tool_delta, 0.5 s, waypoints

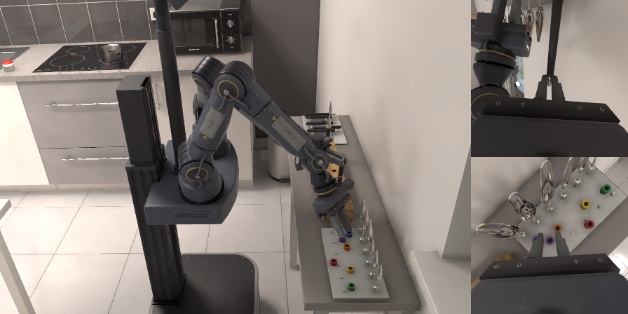R 268 866 987, 37 87 -34, -68 0 -74, 24. L 277 719 1128, 68 5 -73, 73 2 69, 8. Base. Camera 916, -3 52 85, 100 5 0

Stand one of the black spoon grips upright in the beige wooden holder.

R500500500500500500500 L512503512502496502492 B500500500
